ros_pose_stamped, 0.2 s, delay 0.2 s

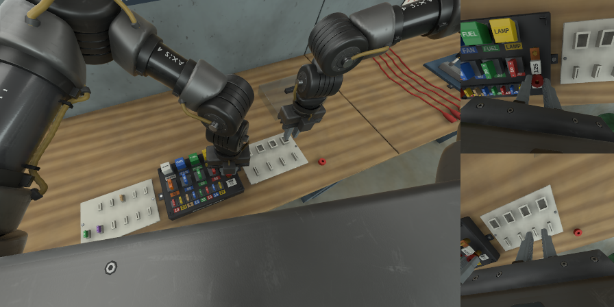R 414 -257 117, 0 0 -100, 7 -100 0, 18. L 340 -42 76, 0 0 -100, -9 -100 0, 23. Base. Camera 114 -11 602, 47 -8 -88, -16 -99 0
right_pose: {position: {x: 0.4143, y: -0.2565, z: 0.1170}, orientation: {x: 0.999, y: 0.033, z: 0.000, w: 0.002}}
right_gripper: {position: 0.0177}
left_pose: {position: {x: 0.3397, y: -0.0417, z: 0.0758}, orientation: {x: -0.999, y: 0.044, z: 0.001, w: 0.000}}
left_gripper: {position: 0.0231}
base: {forward: 0.0000, left: 0.0000, turn_left: 0.000}

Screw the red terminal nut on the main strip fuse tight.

right_pose: {position: {x: 0.4146, y: -0.2564, z: 0.1170}, orientation: {x: 0.999, y: 0.033, z: 0.001, w: 0.002}}
left_pose: {position: {x: 0.3400, y: -0.0409, z: 0.0746}, orientation: {x: -0.877, y: 0.480, z: 0.001, w: 0.001}}
left_gripper: {position: 0.0001}
base: {forward: 0.0002, left: 0.0000, turn_left: 0.000}
